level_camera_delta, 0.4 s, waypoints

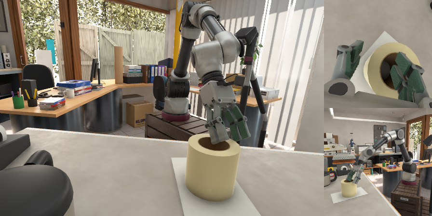R 186 190 454, 22 79 -57, -88 -9 -46, 68. Camera 1229, 1 26 96, 100 -4 0

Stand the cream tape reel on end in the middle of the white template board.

R488437530499500501540
